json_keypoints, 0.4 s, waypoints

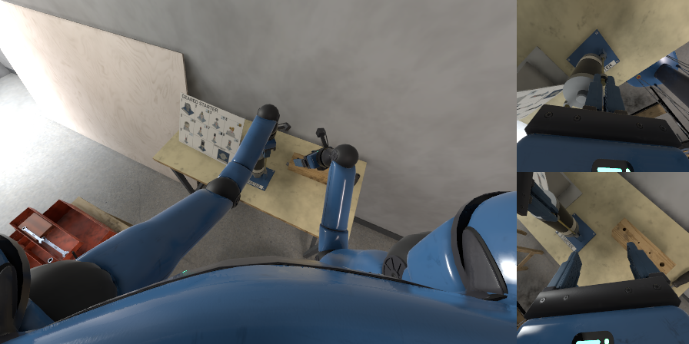R 525 -233 292, 56 22 -80, 40 -92 2, 80. L 597 -79 241, 0 0 -100, -99 -17 0, 10. Base. Camera 99 -5 922, 51 -4 -86, -7 -100 0
{"right": {"points": [457.7, -260.3, 387.8, 504.7, -187.7, 290.8, 544.7, -279.1, 293.1]}, "left": {"points": [597.6, -78.2, 361.3, 582.8, -81.0, 241.3, 612.2, -76.0, 241.3]}, "base": [0.0, 0.0, 0.000]}

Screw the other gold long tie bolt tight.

{"right": {"points": [457.2, -260.3, 388.0, 504.3, -187.8, 291.0, 544.3, -279.1, 293.3]}, "left": {"points": [596.4, -78.3, 360.9, 588.6, -71.9, 240.9, 603.6, -85.1, 240.9]}, "base": [0.1, 0.0, 0.000]}
